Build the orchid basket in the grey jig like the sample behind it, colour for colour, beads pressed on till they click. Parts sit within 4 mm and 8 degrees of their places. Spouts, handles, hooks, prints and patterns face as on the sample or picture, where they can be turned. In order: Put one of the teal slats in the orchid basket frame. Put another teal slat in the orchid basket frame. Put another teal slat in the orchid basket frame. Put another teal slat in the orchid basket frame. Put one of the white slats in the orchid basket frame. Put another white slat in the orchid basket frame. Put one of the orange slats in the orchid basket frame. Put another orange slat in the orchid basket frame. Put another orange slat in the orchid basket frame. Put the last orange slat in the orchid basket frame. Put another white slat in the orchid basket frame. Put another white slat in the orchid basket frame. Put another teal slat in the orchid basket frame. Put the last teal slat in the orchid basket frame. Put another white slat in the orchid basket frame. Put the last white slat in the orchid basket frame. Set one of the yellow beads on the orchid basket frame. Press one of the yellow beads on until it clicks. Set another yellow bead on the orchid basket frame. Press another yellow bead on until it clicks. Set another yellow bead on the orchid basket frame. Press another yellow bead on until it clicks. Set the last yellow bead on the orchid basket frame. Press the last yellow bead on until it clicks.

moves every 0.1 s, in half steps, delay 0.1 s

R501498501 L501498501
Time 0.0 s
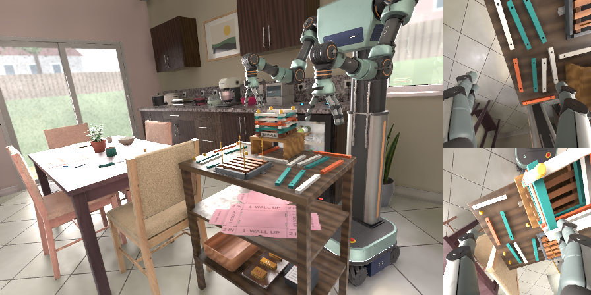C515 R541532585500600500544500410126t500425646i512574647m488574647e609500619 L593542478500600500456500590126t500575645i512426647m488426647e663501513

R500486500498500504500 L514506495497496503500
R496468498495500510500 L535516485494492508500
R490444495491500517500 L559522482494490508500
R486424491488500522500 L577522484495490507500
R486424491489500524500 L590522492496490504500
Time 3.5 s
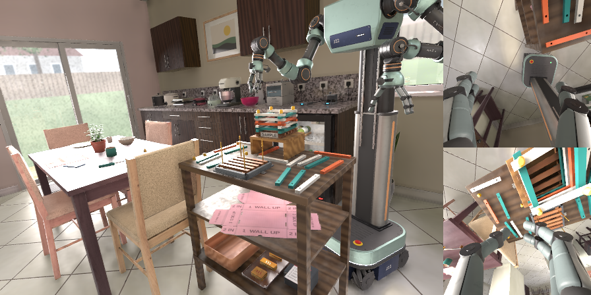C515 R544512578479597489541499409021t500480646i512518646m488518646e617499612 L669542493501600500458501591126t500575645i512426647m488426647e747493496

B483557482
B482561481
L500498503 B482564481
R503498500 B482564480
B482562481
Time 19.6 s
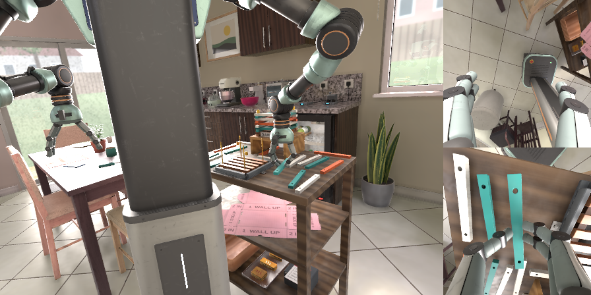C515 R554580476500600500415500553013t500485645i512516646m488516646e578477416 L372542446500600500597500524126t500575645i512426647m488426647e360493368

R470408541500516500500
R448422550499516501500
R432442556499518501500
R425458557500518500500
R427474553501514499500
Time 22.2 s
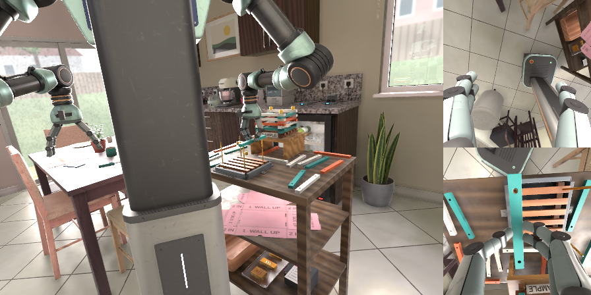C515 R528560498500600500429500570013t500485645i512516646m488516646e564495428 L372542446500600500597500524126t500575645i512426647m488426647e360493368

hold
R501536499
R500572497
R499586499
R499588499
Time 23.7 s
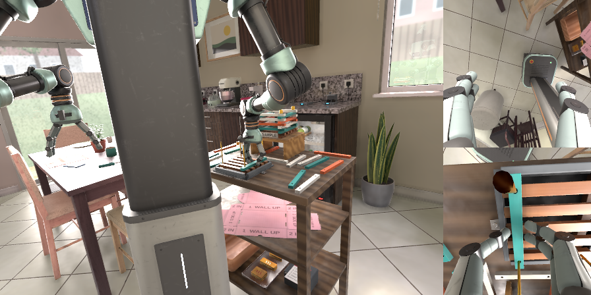C515 R528586499500600500428500570024t500480645i512521646m488520646e548505425 L372542446500600500597500524126t500575645i512426647m488426647e360493368

R499456501t500499500
R487442512500502500500t500498500
R475442526500506500500t500501500i500497500m500498500
R452462546500508500500t500503500i500499500m500499500
R433486561500508500500t500502500i500498500m500498500
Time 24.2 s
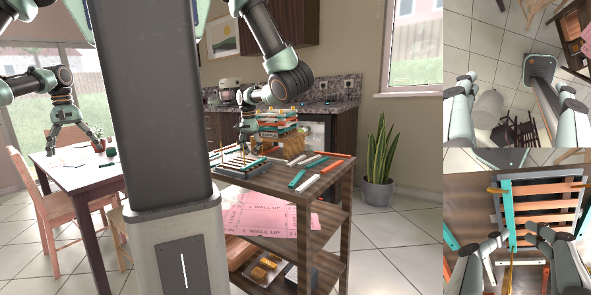C515 R525574503501600500430500572024t500479645i512520646m488520646e550504427 L372542446500600500597500524126t500575645i512426647m488426647e360493368

R422502563499510501500t500503499i500498500m500498500
R419512557500510500500t500499500i500499500m500499500
R417516554500510500500
R420520551500510500500t500499501
R421522550501510501500
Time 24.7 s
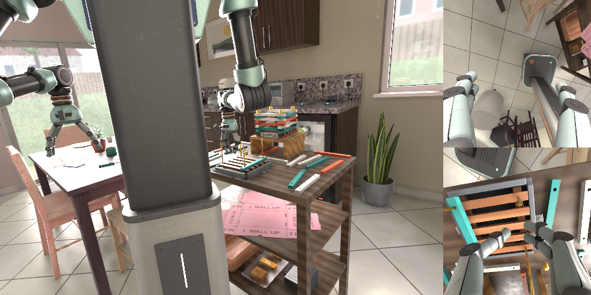C515 R503576519500600499437501578021t500480645i512519646m488518646e524512441 L372542446500600500597500524126t500575645i512426647m488426647e360493368

R423524549501508501500
R440524538
R458522525
R481512509
R499502501
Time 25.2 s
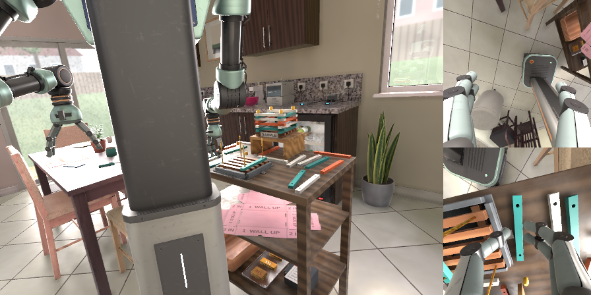C515 R486583529500600499441500581021t500480646i512519646m488518646e507510453 L372542446500600500597500524126t500575645i512426647m488426647e360493368

hold
R503498497
hold
hold
hold
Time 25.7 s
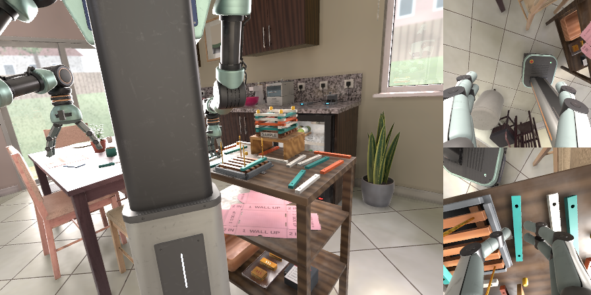C515 R486583529500600500441500581021t500480646i512519646m488518646e506510454 L372542446500600500597500524126t500575645i512426647m488426647e359493368

R503498500
hold
hold
hold
R501518499
R500534497501502499500
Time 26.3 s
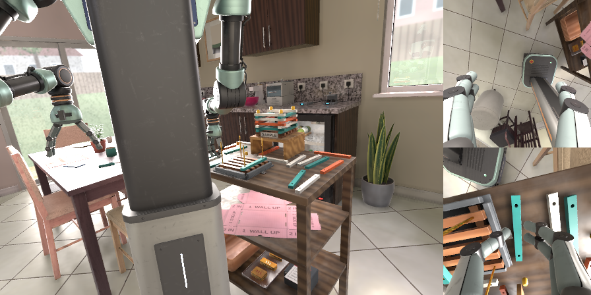C515 R487583530499600500441500581021t500480646i512519646m488518646e507510454 L372542446500600500597500524126t500575645i512426647m488426647e359493368

R500536497
R501528499
R501524499
R501516499t500505500i500497501m500497501
R500510497i500496501m500496501
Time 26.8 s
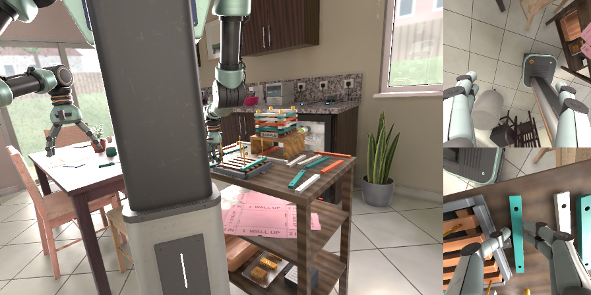C515 R487591530500600500442500581021t500480646i512519646m488518646e506509456 L372542446500600500597500524126t500575645i512426647m488426647e359493368

R501504499t500506500i500496500m500495500
R501502499t500501500i500494500m500499500
Rt500504499i500497499m500497499
Rt500508496i500494497m500493497
Rt500513494i500491496m500490496
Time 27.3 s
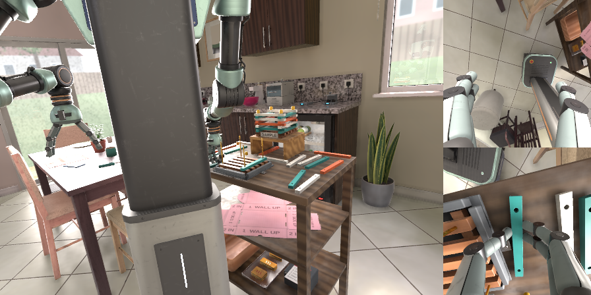C515 R486593530500600500442500581015t500484646i512516647m488516647e506509457 L372542446500600500597500524126t500575645i512426647m488426647e359493368

R500496497
R500480497
R501460499i500491497
R503438497500494500500
R504418496500490500500
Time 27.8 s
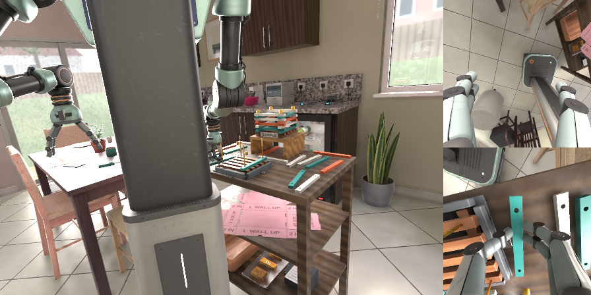C515 R486589530500600500442500581013t500485645i512515646m488515647e506509455 L372542446500600500597500524126t500575645i512426647m488426647e359493368

R506410492500488500500
R510410488500488500500
R520414477500486500500
R531422466500488500500
R545440457497490500500
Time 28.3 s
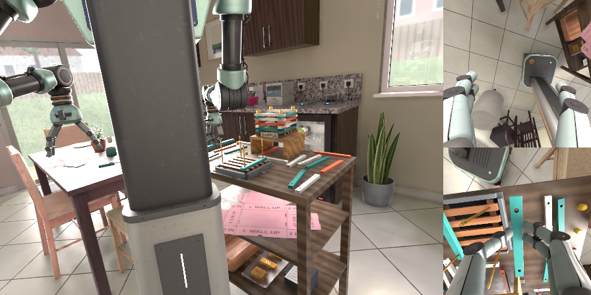C515 R489566527500600501433499574013t500485645i512515647m488515647e508511449 L372542446500600500597500524126t500575645i512426647m488426647e359493368

R553460454497494500500
R547480463
R534492475
R518498487
hold
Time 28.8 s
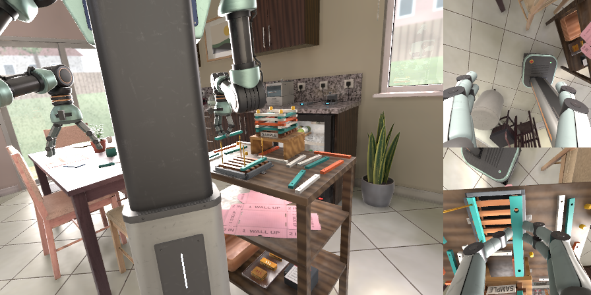C515 R500556517500600500429500571013t500485645i512515647m488515647e521512441 L372542446500600500597500524126t500575645i512426647m488426647e359493368

hold
hold
hold
R501502499500498500500
R501504499
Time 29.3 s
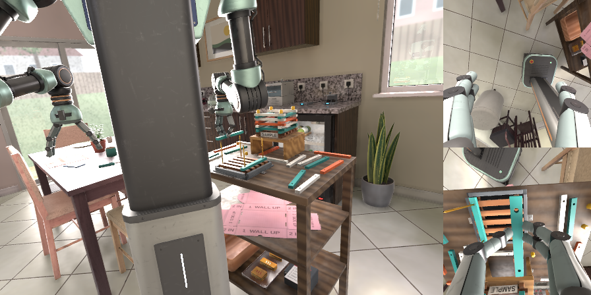C515 R500556516500600500429500571013t500485645i512515647m488515647e521512441 L372542446500600500597500524126t500575645i512426647m488426647e360493368

R500504500501498499500
R500506500
R501508499
R501508499
R503510497
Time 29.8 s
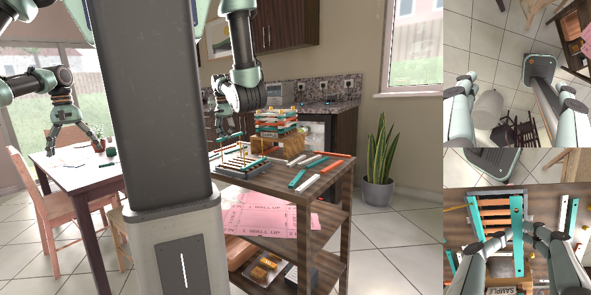C515 R500558517501600500428500570013t500485645i512515647m488515647e521512441 L372542446500600500597500524126t500575645i512426647m488426647e360493368

R503508497
R501504499
hold
hold
hold
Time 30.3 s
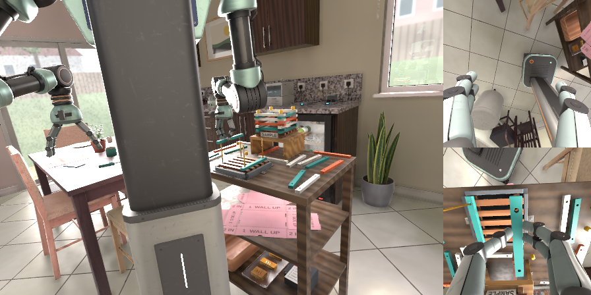C515 R501560517501600500428500570013t500485645i512515647m488515647e520512440 L372542446500600500597500524126t500575645i512426647m488426647e360493368

R501534499
R503570497
R502590496
R500590497
R500572497
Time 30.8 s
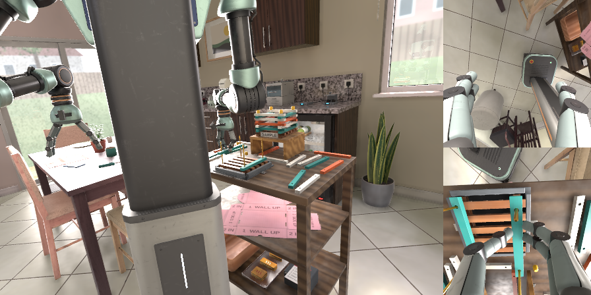C515 R501575517501600500428501570013t500485645i512515647m488515647e520512440 L372542446500600500597500524126t500575645i512426647m488426647e360493368

R503548497t500509497i500493498m500493498
R501524499t500503499i500498499m500498499
R501512499t500499500i500501500m500501500
Rt500498500i500502500m500502500
Rt500497500i500503500m500503500
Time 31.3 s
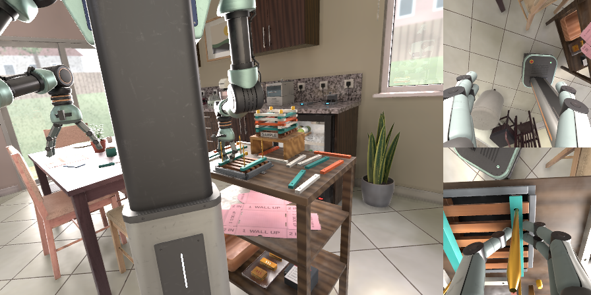C515 R501585517501600500428500570016t500484646i512516647m488516647e518512440 L372542446500600500597500524126t500575645i512426647m488426647e360493368

Rt500496500i500504500m500504500
Rt500495500i500504500m500504500
hold
R501494499i500502500
R500476497
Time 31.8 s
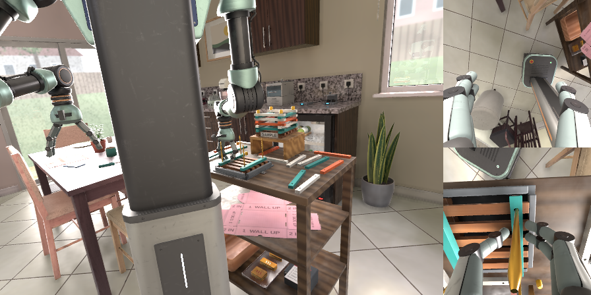C515 R501585517501600500428500570026t500478646i512521647m488521647e518512440 L372542446500600500597500524126t500575645i512426647m488426647e360493368

R504456496
R521448484
R543448469t500501500i500499500m500499500
R564462455t500504499i500497499m500496499
R580480446500502500500t500502500i500497500m500497500
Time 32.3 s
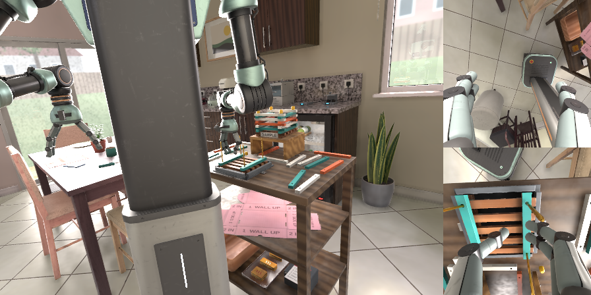C515 R506574513501600501428500570026t500478646i512521647m488521647e524512436 L372542446500600500597500524126t500575645i512426647m488426647e360493368

R588494442500504500500t500504499i500496499m500496499
R588500442499504501500t500500501i500499500m500500501
R588502445499504501500m500501500
R589504452500506500500t500499500m500501500
R594508461500506500500
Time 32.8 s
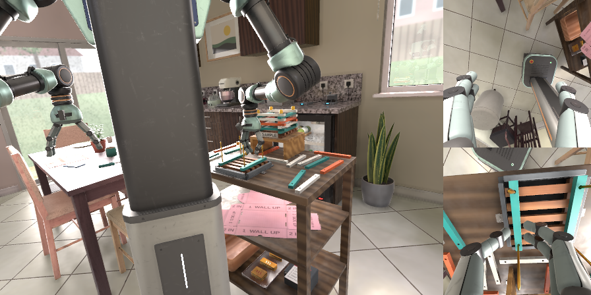C515 R530573498501600500431500572021t500480646i512518646m488519647e554502425 L372542446500600500597500524126t500575645i512426647m488426647e359493368

R596510469501504501500
R599510478500504500500
R603512488500506500500
R600514501500506500500
R601514511500506500500
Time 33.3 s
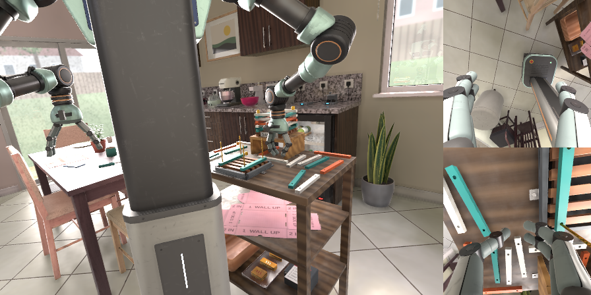C515 R557576492500600501434500575021t500480645i512519646m488519646e578480426 L372542446500600500597500524126t500575645i512426647m488426647e359493368

R598514516
R598514522500504500500
R595514524500506500500
R595516524
R576514518500502500500
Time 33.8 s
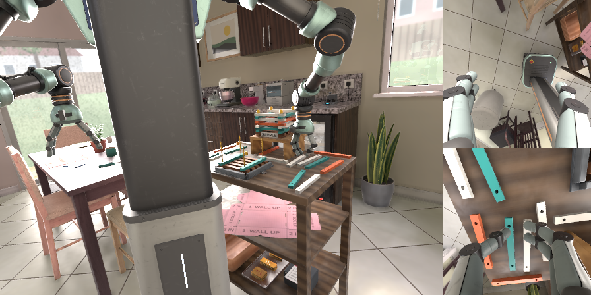C515 R584581497500600500438500579021t500480645i512519646m488519646e583474433 L372542446500600500597500524126t500575645i512426647m488426647e359493368

R552510512500502500500
R527506506
hold
hold
hold
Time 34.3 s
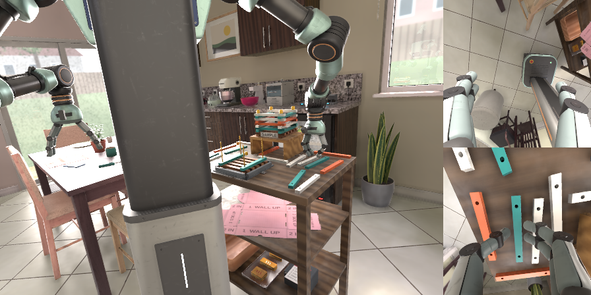C515 R594583500499600500439499579021t500480645i512519646m488519646e580477437 L372542446500600500597500524126t500575645i512426647m488426647e360493368

hold
hold
hold
R499496499
hold
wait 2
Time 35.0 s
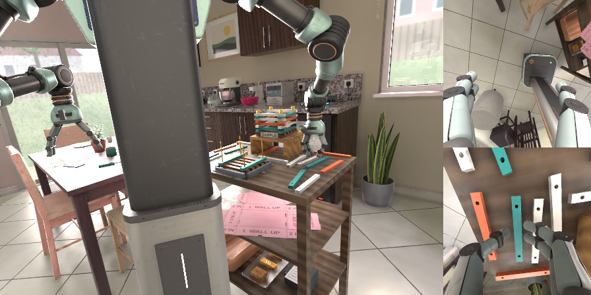C515 R594583500500600500439500579021t500480645i512519646m488519646e581477437 L372542446500600500597500524126t500575645i512426647m488426647e360493368

R499516499
R497532500
R497536500
R499530499
R499522499
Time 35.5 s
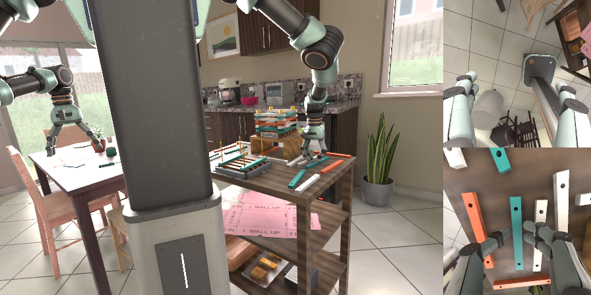C515 R594589500499600500439500579021t500480645i512519646m488519646e576483438 L372542446500600500597500524126t500575645i512426647m488426647e360493368

R499516499t500503500i500497500m500496500
R499510499t500504500i500496500m500495500
R499504499t500504500
R500500500t500502500i500496500m500495500
Rt500501500i500500501m500499500
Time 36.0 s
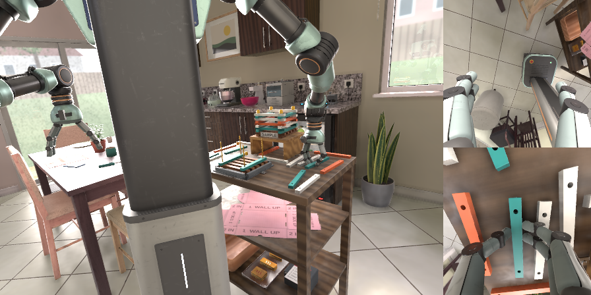C515 R594593500500600500439500579016t500483646i512516646m488515647e573486440 L372542446500600500597500524126t500575645i512426647m488426647e360493368

Rt500505498i500497499m500496498
Rt500510496i500494497m500493497
R500496497t500512495i500491496m500491496
R499474499i500492497
R496452498500502500500
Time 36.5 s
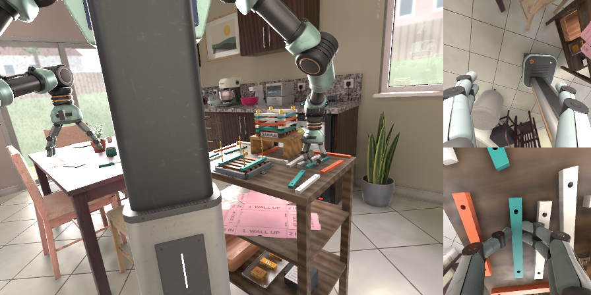C515 R594592500499600500439500579013t500484645i512515646m488514646e573486440 L372542446500600500597500524126t500575645i512426647m488426647e360493368

R485446495500508500500
R469452493500516500500
R449450492500524500500
R431450490500534500500
R414454486500540500500
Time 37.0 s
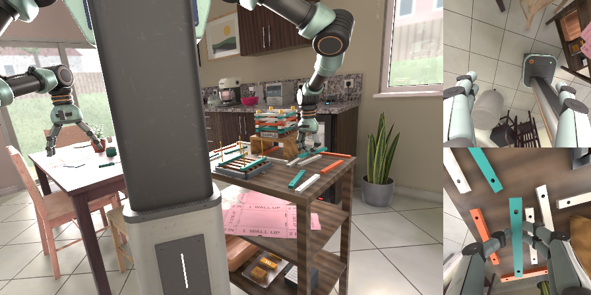C515 R585579499500600500451500587013t500484645i512515646m488514646e583474435 L372542446500600500597500524126t500575645i512426647m488426647e360493368

R403456485501544501500
R399460487500546503500
R397462485499548501500
R397466488499548501500
R397468494500546500500
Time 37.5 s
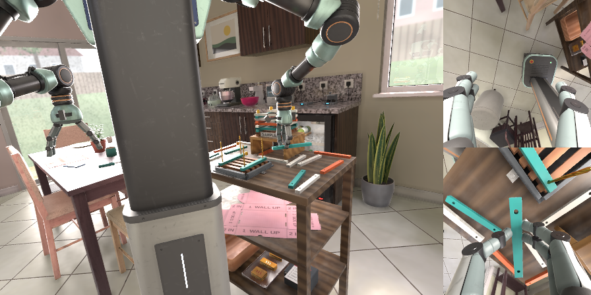C515 R559568495500600500491500600013t500484645i512515646m488514646e586467434 L372542446500600500597500524126t500575645i512426647m488426647e360493368

R397470499500544500500
R392470503500546500500
R393474510500546500500
R393478516501546501500
R396482519500544500500
